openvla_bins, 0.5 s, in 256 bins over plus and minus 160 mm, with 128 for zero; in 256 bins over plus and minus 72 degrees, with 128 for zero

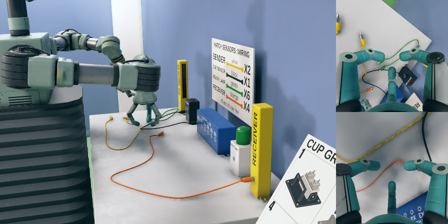R -87 49 1552, 3 96 28, 94 -12 31, 53, tips 0 -34 135, 30 17 135, -30 17 135. L -166 -107 1834, 37 78 50, 26 -60 75, 34, tips 0 25 133, 21 -12 133, -21 -12 133. Base. Camera 530, -3 -96 -27

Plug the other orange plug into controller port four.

128 128 128 128 128 128 95 128 128 128 128 128 128 128 128 128 128 128 128 128 128 128 60 128 128 128 128 128 128 128 128 128 128 128 128
